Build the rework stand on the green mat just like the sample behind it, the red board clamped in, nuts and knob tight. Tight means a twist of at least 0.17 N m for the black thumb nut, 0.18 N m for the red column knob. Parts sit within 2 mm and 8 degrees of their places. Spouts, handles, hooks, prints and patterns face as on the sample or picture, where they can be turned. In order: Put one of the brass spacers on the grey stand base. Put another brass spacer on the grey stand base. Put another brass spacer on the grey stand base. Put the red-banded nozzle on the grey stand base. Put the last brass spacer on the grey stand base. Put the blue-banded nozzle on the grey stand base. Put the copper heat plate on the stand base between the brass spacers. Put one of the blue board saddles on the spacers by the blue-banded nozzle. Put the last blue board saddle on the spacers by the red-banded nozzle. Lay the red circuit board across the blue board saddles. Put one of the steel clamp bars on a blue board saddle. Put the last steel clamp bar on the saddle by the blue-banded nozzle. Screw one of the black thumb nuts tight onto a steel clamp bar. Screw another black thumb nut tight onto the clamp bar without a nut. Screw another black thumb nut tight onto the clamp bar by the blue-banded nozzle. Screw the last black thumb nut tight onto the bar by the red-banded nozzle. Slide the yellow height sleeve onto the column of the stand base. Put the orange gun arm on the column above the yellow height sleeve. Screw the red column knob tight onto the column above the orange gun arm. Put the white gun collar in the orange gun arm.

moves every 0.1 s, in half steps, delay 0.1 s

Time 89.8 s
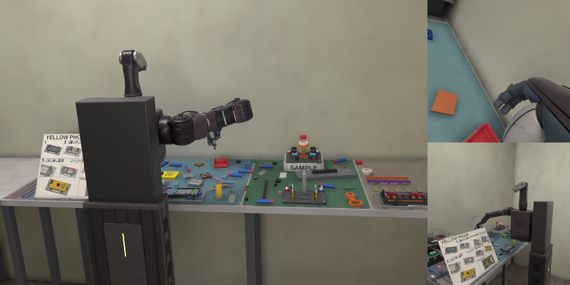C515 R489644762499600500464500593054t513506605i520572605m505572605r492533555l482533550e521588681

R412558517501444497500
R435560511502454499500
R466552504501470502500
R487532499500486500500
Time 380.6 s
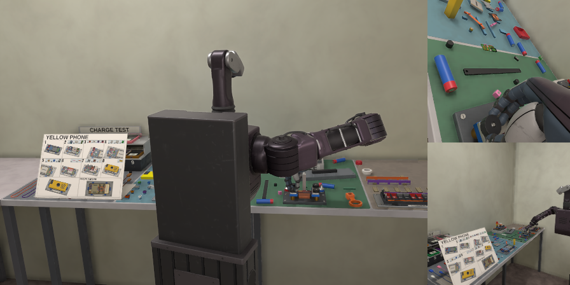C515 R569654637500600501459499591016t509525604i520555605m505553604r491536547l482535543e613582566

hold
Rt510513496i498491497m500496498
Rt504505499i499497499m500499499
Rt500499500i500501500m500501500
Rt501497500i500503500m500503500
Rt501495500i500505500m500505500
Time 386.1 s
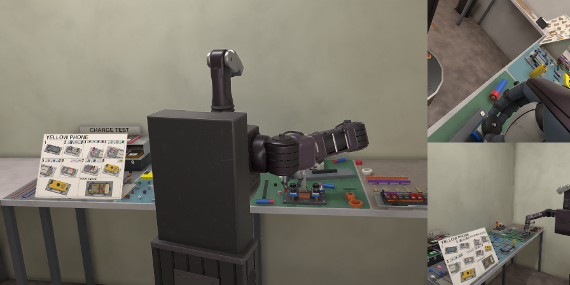C515 R569654637500600501400500507017t511524604i521554605m505554605r492535548l482535543e607590577

R500498500500540500500t507519494m499489496
R498498501500540500500m499488495
R498498501500540500500i497490497m500488495
R499498503500538500500t508518494
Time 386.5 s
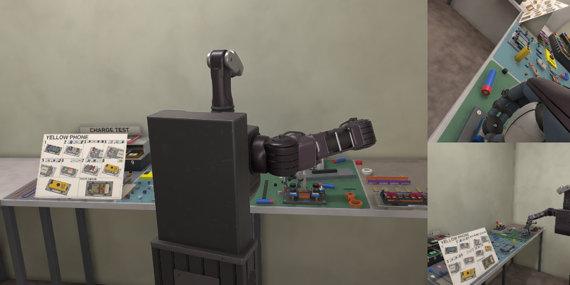C515 R569654637500600500406500534016t510525604i521553605m505554606r492536547l481535542e610587573

R499498503502526499500t509517494i497491497
Rt509517495i498492497m499489495
Rt510516495
hold
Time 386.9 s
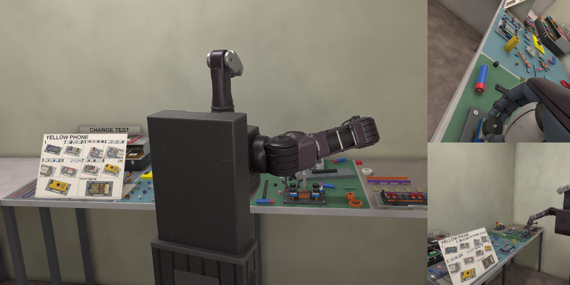C515 R569654637500600500410500544017t510524604i521553605m505555606r492536547l481535542e611585571

R501500502500504500500
R501500502500516500500t510516495
R501500504500530500500t510517495e503478493
R502500503502538499500t510518494m499487495
R503500505502538499500
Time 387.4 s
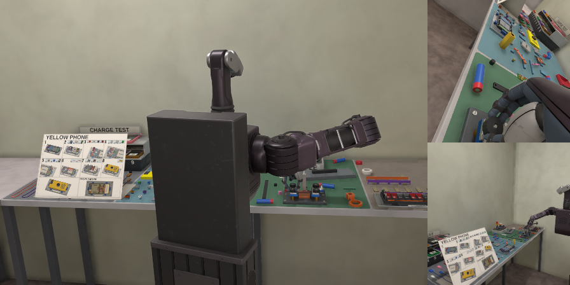C515 R568654636500600500417500555016t516525604i521552605m505555605r492536547l481535542e611582570

R503500505500526500500t503517494i497492498
Rt502518494i497490497
Ri497489497m501490496
Rt502518494
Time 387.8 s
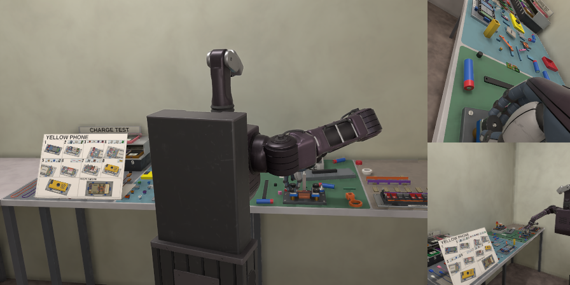C515 R569654637500600500426500567016t516525604i520554605m504553605r492536547l481535542e611579570

R499500503499504498500t501517494i498490497
R501500502499516498500t500516495m500491496e499488498
R501500502502528499500t500515495i498491497e496476501
R501500502502536499500t500515495e489460505
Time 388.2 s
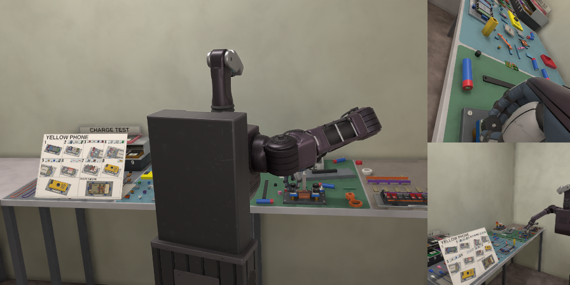C515 R569654637500600500431500572017t516524604i520554605m505553605r492536547l481535542e610576570

R501500502500538500500e482452513
R501500502499540498500e487468509
R500502500499544498500e511514488
R504500502500540500500t504517495m499489496
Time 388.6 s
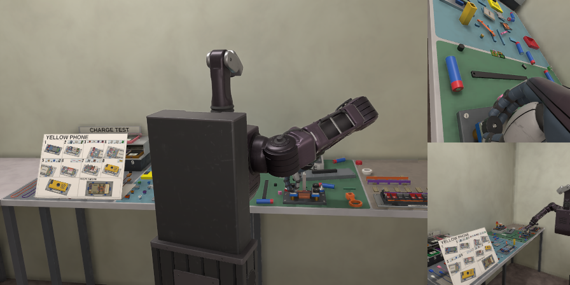C515 R568654637501600500452500588017t512523604i520553605m506554605r492536547l481535542e609572571

R507500503503526501500t505519494e520538479
R507500503502510499500m499488495
hold
Rm499490496
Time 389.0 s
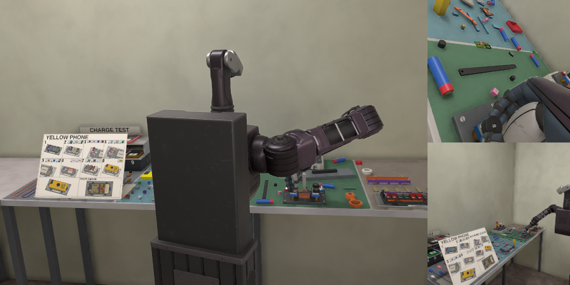C515 R569654637500600501466499594017t515524604i520554605m505553605r492536547l481535542e611577568

Rt501511497i499494499m500494498
Rt500502500i500499500m500499500e502508499
Rt500498500i500502500m500502500
Rt500496500i500503500m500504500
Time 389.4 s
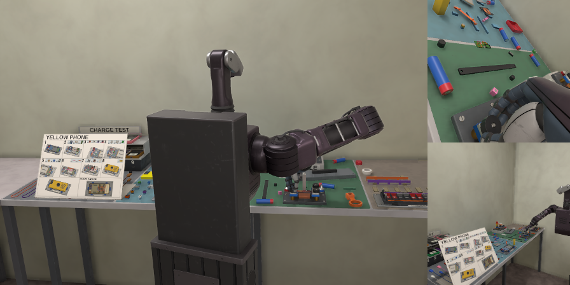C515 R569654637500600501466499594020t515522605i520556606m505554606r492536547l481535542e612577568

Rt499493500i500507500m500509500r500499501l500500501
Rt499493500i499507499r500498503
Rt498497500m500507500r500499505l500499503
Ri500501500m500505500r500499504l501498505
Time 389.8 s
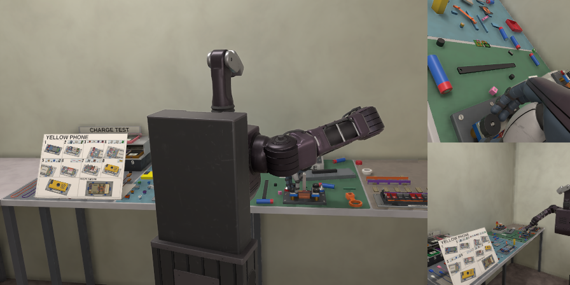C515 R569654637500600501466499594034t514516604i520563605m505562605r492534550l481534544e612577568

hold
Rr500500502l500500503e504510495
Rr500500502l500500501
Rm500499500l500500501
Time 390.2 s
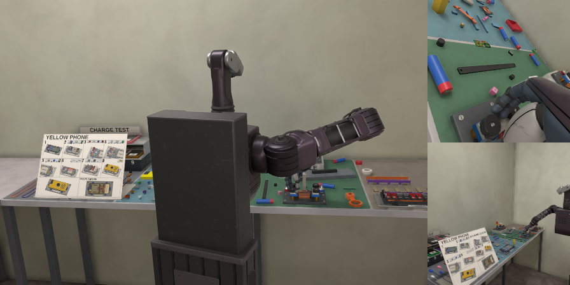C515 R569654637500600501466499594035t513516604i520562605m505565605r492534553l482533548e612579567

R497496499r500500502l501500501
R497492499m500498500
R497486499l500500501
R497476499r500500501l500500501
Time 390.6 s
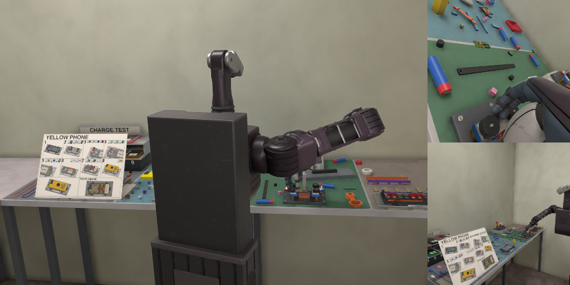C515 R569653637500600501466500594034t513516604i520562605m505563605r492534555l482533549e612578567

R497472499
hold
R499494498
hold
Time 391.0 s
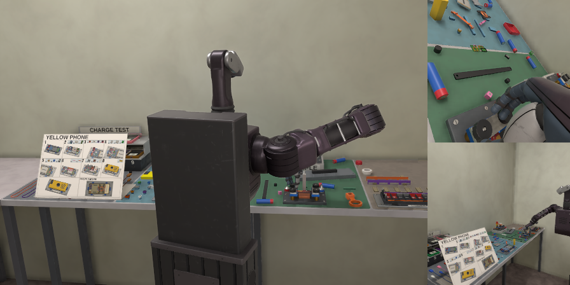C515 R569649637500600501466499594034t513516604i520562605m505563605r492534555l482533550e612575566

hold
Ri500501500
Rt500495501i499506501m500494497
Rt500486501i497516501m499480484
Rt500479500i496522499m499477471
Rt500479498i495519497m500483466
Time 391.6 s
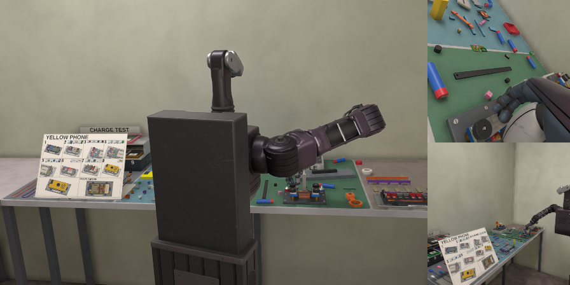C515 R569649637500600501466499594041t513507606i518574607m504548595r492534555l482533550e612575566

Ri495511497m501493475
Rm501497489
Rm501499495
Rm500500497
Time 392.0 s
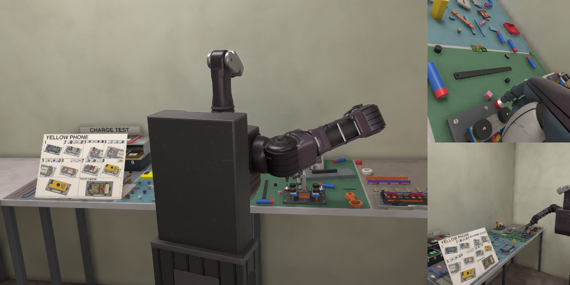C515 R569649637500600501466500594060t512490603i513589604m505536565r492534555l482533550e612575566

hold
hold
hold
R464496498498502504500t500505501i500492502
R427492497495504511500t500511501i500482502
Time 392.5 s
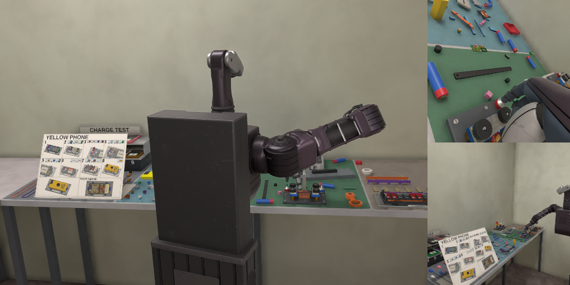C515 R567649637499600500467500594058t513491604i513587604m505537562r492534555l482533550e612576567

R398490500496506515500t500515501
R385490502495508518500t500512500i500489500
R380488510494508519500t500511500i500490500
R379488518495508518500t500512500i500491500e452518567
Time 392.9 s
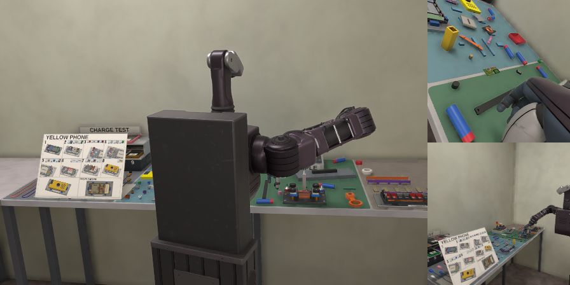C515 R544647637487599496472500596033t513507605i513568606m505537562r492534556l482533550e606580577

R380490530497508517500t500510500i500495500e441516573
R383490542499506516500t500502500i500496500e431516572
R388490556499504516500t500507499i501489498m500500499r500500499l500500499
R393490564497504514500t500502499i500496499m501500500r499500500l501500500
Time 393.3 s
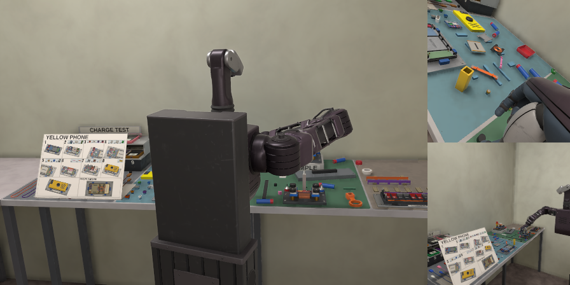C515 R519645645475597494476500597020t513515605i513560605m505537562r492534555l482533550e591583593

R400492569497506514500t500502500i500502500m500500501r500500501
R409498565499506513500m500500501r500500501e419522548
R435514547500504510500e439524532
R467528526500502507500
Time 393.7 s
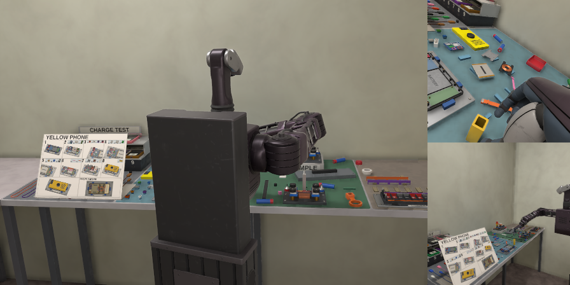C515 R500645658467594493480500598019t513517604i513561605m505537563r492534556l483533550e575587602

R488524511
R499506503
hold
hold
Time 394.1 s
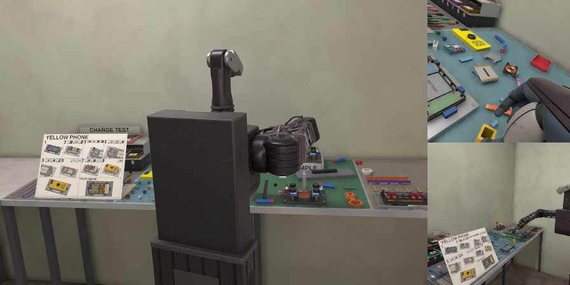C515 R499648659465593493480500598019t513517605i513562605m505537563r492534556l483533550e573590603

R498506497500498500500
R498512497500494500500
R499522498
R499526498
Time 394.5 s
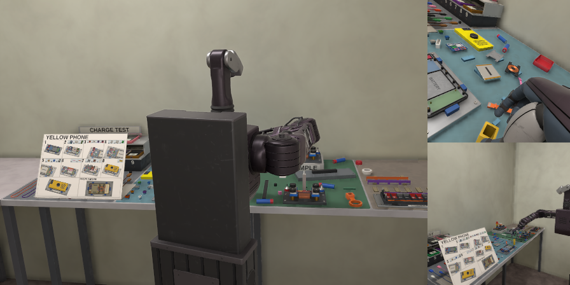C515 R499651659465593492477500597019t513517605i513562605m505537563r492534556l483533550e573592603

R499522498
R497512499
R497504499
hold
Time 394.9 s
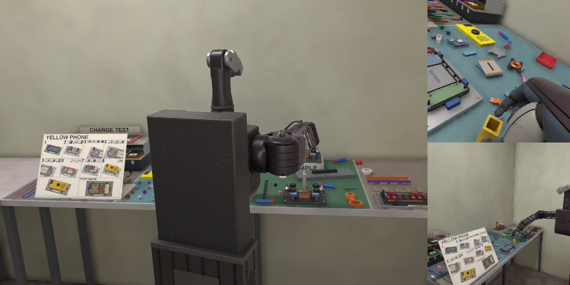C515 R498654659465593492477500597019t513517605i513562605m505537563r492534556l483533550e573594603

R499500498
hold
Rt500506500i500495500
hold
Rt500506500i500495500
Rt500501500i500499500
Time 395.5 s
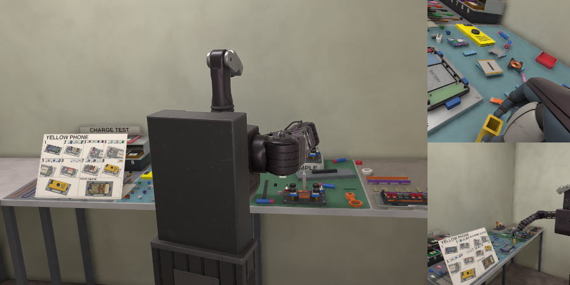C515 R498654659465593492477500597011t513523605i513557605m505537563r492534556l483533550e573594603

Rt500505499i500495499m500500499r500500499l500500499
Rt500502500i500497500l499500500
Rt500503499i500496499
Rt501507498i501492498m500500498r500500498l500500498
Rt501511497i501489497m500500497r500500497
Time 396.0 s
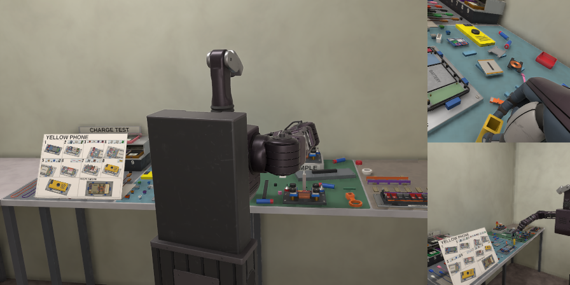C515 R498654659465593492477500597008t513524604i513555605m505537561r492534555l482533550e573594603

Rt501511497
Rt501511497i502489497m500500497r500500498l501501498
Ri502489497r500500498
Rm500500497r500500498l501500498
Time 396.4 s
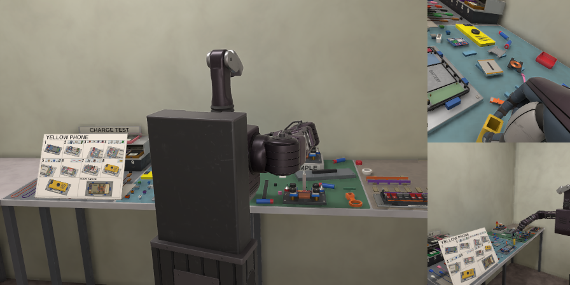C515 R498654659465593492477500597008t513525604i513554605m505537558r492534552l482534547e573594603

R501496497i501490497r500500498l500500498
R512474496500502500500
R532450497502506499500t501510497i501491497m500500498r500500498l500500498e529458490
R570446496502512499500m500500498r500501498
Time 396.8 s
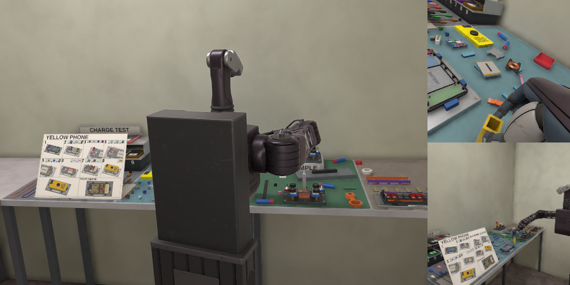C515 R502649659465593493479499598008t513525604i513554605m505537555r492534549l482534545e576590602

R604454492500516500500t500509498l500501498
R621458492500516500500t500510497i501490497m500501498l500501499
R625460491500516500500t501511497r500501499e578466441
R622462491500516500500e568466441
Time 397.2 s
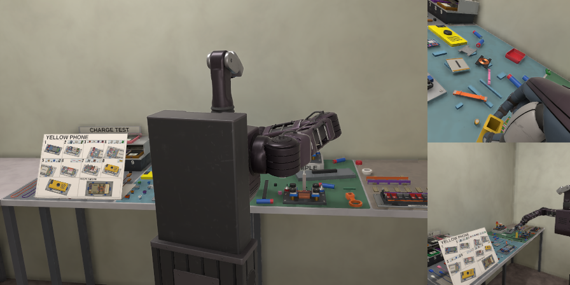C515 R526640658464593498491499600008t512525604i513554605m505538553r492535548l482535543e593583592

R621462492502516499500l500501500e563470437
R621462492502516499500e558474433
R621462492500518500500
R624460492500518500500
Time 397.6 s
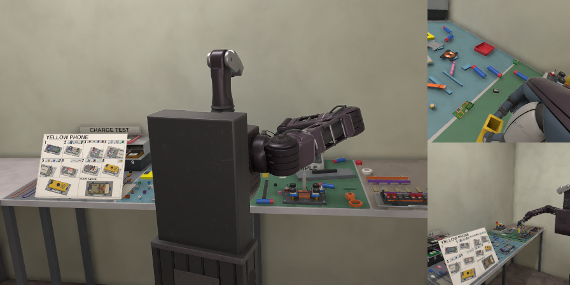C515 R552632657464593503504498600008t513525604i513554605m505538552r492535547l482535543e605578578

R622462494501518497500
R619464493501516497500
R610470494502516499500
R579494494500512500500e516502470
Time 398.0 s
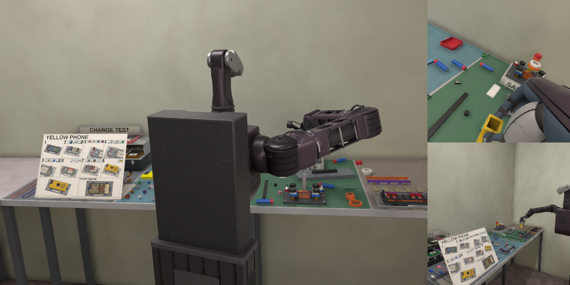C515 R578625656465593508516497599008t513525604i513554605m505538552r492535547l482535543e613577566

R544516497500508500500e509508484
R516518499e504508495
hold
hold
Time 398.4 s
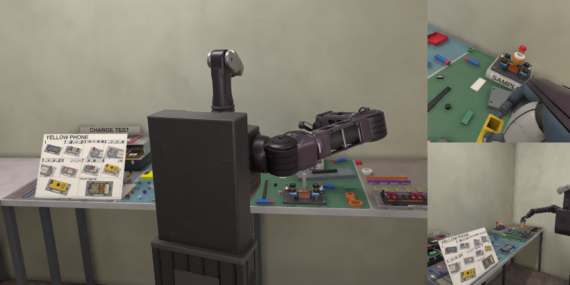C515 R584627655466593509519497598008t513525604i513554605m505538552r492535547l482535543e614578564

hold
hold
hold
R496498501
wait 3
R496504501
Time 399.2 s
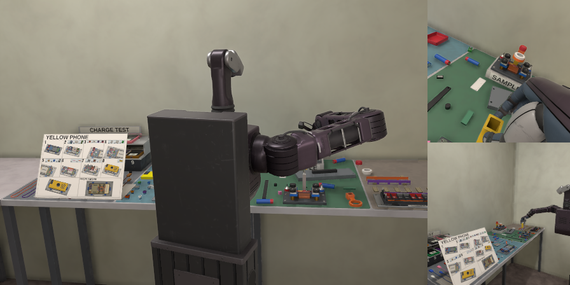C515 R584627656466593509519497598008t513525604i513554605m505538552r492535547l482535543e614578564

R496508501498498501500
R497508499
R497508499
R497508499
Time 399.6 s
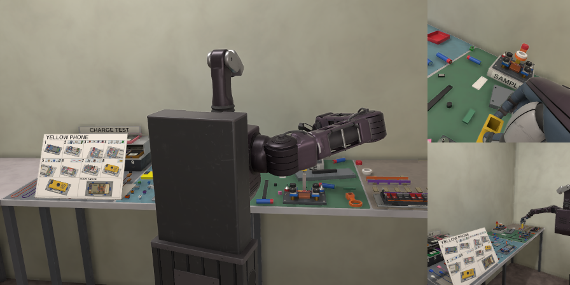C515 R584629656465593508518498598008t513525604i513554605m505538552r492535547l482535543e613579565

R497512499
R497524499
R499538498
R499544498
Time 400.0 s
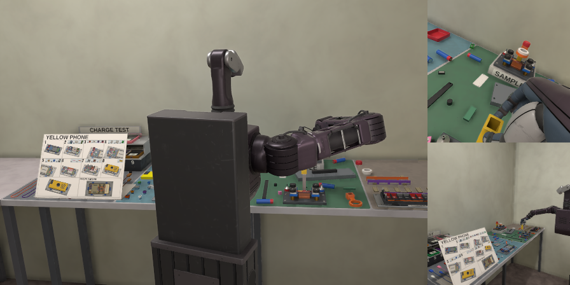C515 R584635656465593508518498598008t513525604i513554605m505538552r492535547l482535543e613582566

R497544499
R497546499
R497546499e497518507
R497544499e496512508
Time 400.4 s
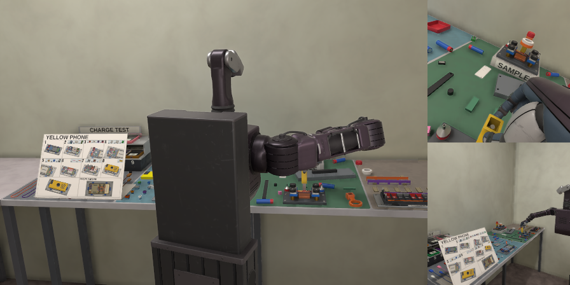C515 R584644656465593508518498598008t513525604i513554605m505538552r492535547l482535543e613587567

R497542499e497514509
R497530499e497516502
R497516499
hold
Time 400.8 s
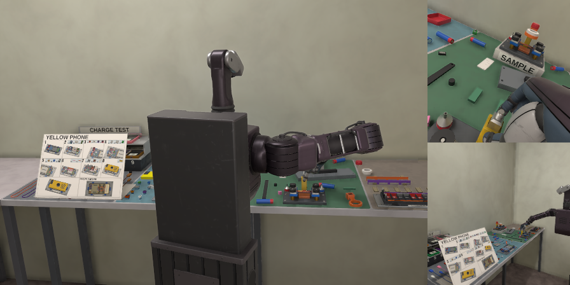C515 R584651656465593508518498598008t513525604i513554605m505538552r492535547l482535543e612589568

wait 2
Rt500505499i501495499
Rt500501500i500499500
Rt500498500i500502500
Rt500496500i500504500
Rt500490500i500509500m500499502r500500501l500500501
Rm500499506l500498504
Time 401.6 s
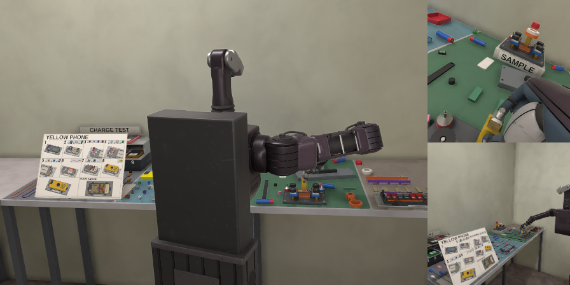C515 R584651656465593508518498598013t512522604i513557605m505538552r492535547l482535543e612590568

Rm500498506r500499505l500499503
Rm500499506r500499504l501498504
Rm500500504l501499503
Rm500501503r500500502
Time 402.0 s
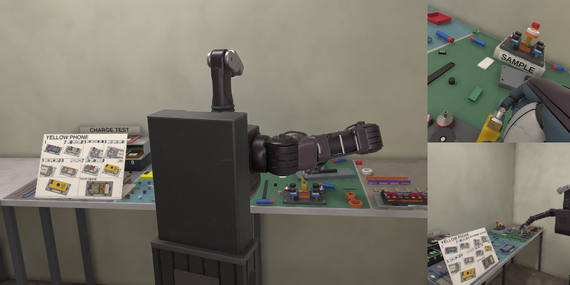C515 R584651656465593508518498598023t512514604i513564605m505536560r492534552l482533547e612590568

hold
Rr500500502l500500502
Rm500500501
Rr500500502l500500501
R499496498
R499492498
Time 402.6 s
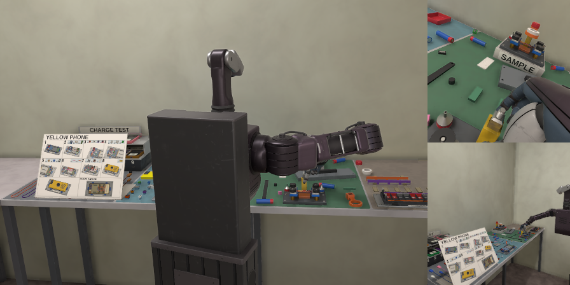C515 R584651656465593508518498598024t512514604i513564605m505536562r492534555l482533550e612589568

R497476499
R497456499
R510446493499498496500
R532450483498494489500
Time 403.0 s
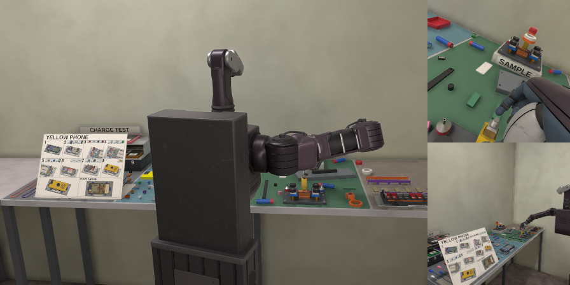C515 R585644656466594508518498598024t512514604i513564605m505536562r492534555l482533550e613586566

R559472474497488482500
R584506464496486476500
R597530457495486475500
R599536456496486473500e513514466
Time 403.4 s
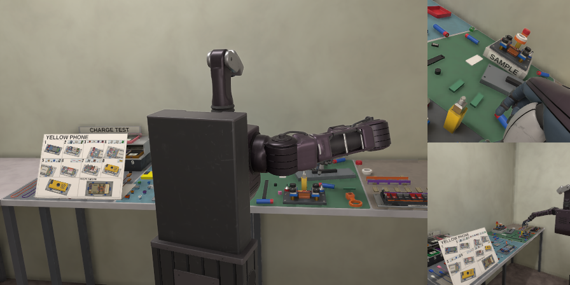C515 R602644649480598503509499600024t512514604i513564605m505536562r492534555l482533550e617586559

R596538456497484475500e513516466
R590538457499486477500e510520472
R572540467498488480500e505520479
R542544480499492484500e501518494
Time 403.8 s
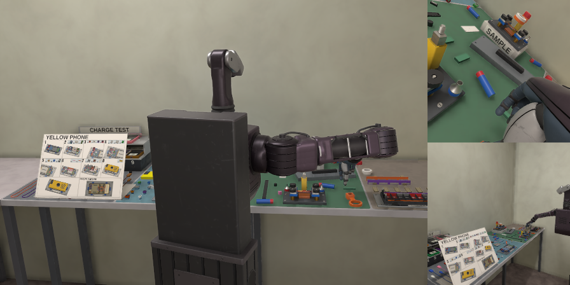C515 R622652640496600501498499600024t512514604i513564605m505536562r492534555l482533550e619590553

R516536491499496491500
R502518496499498496500
hold
hold
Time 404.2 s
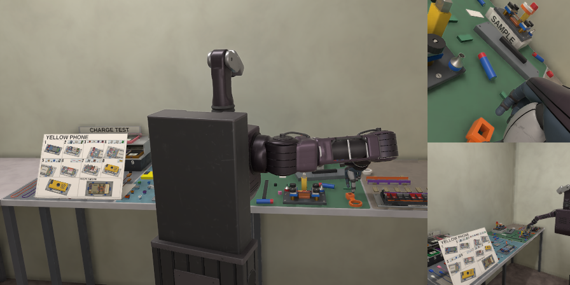C515 R624657639500600500496500600024t512514604i513564605m505536562r492534555l482533550e618592554

hold
R497504499
R498510501
R498520501500498500500
R497524499
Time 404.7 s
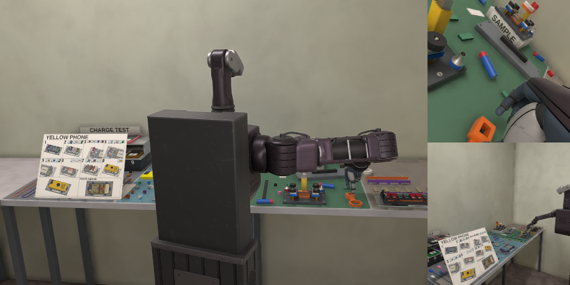C515 R624659639500600500496500600024t512514604i513564605m505536562r492534555l482533550e618593554

R497520499
R497512499
hold
hold
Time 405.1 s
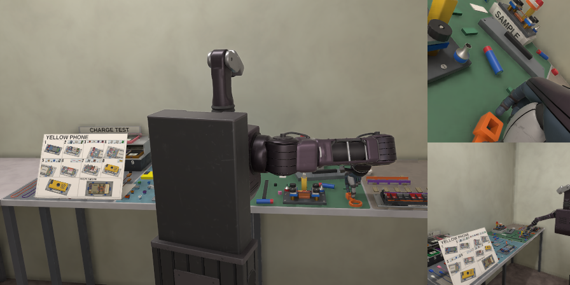C515 R624663639500600500495500600024t512514604i513564605m505536562r492534555l482533550e618595555

hold
Rt500505500i500495500
hold
R499498498t500505500i500495500
Rt500504500i500496500
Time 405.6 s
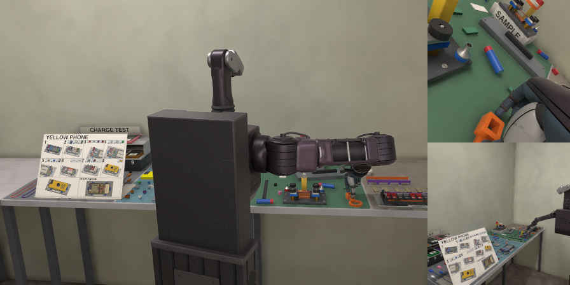C515 R624663639500600500495500600018t512518604i513560605m506536562r492534555l482533550e618595555

Rt501500500i500499500
Rt501505499i501495499m500500499r500500499l500500499
Rt501510498i501490498m500500497r500500497l500500498
Rt501512497i502488497l501500498
Ri501489497m500500497l501500498
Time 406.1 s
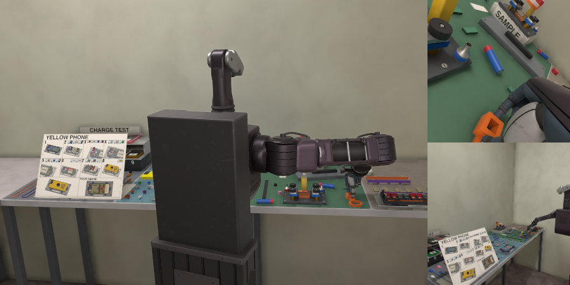C515 R624663639500600500495500600013t513521604i513556605m506536561r492534553l482533549e618595555

Rt500511497i501489497m500500497r500500498l501500498
Rr499500498l500500498
Rm500500497r499500498l500500498
Rt501511498r500500498l500500498
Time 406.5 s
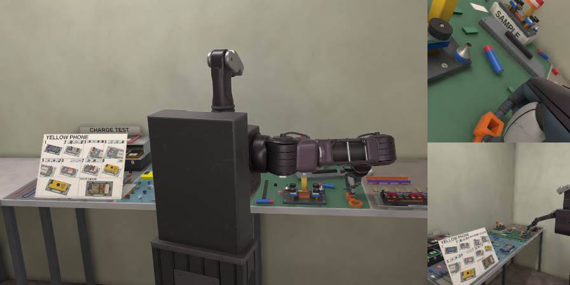C515 R624663639500600500495500600012t513522604i513556605m506536557r492534551l482533546e618595555

R497482499500502500500
R496454501500504500500m500500498r500501498l500501498
R478434508500506500500
R446428520500510500500t501509498i502491498m500501498r500501498
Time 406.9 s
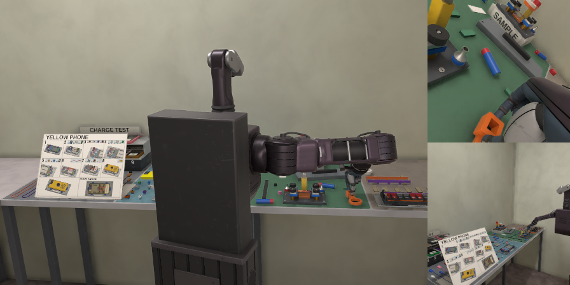C515 R624657640500600500497500600012t513521604i512556605m506537555r492534549l482534544e618591554

R420434531502512499500t501507498i502492498l500501499e493450522
R407442538502512499500i501493499r500501499
R401444539500512500500t500506499i500494499
R401446539500514500500t500507498i500493498
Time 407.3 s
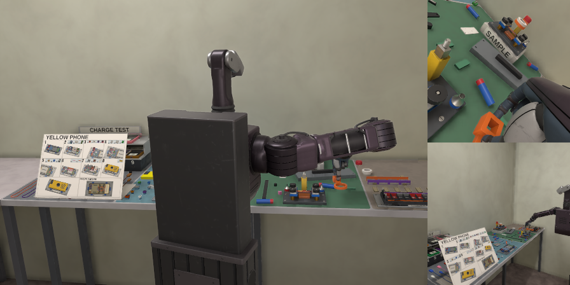C515 R607644646501600501505499600013t513521604i513556605m506537553r492535547l482535543e616582560

R402450541500514500500
R405454539501512502500t501506499i501494499m500500501r500500501e468470556
R422472532501510502500t501508498i501493498l500500501e471478547
R452502519500506500500t501511498i502490498
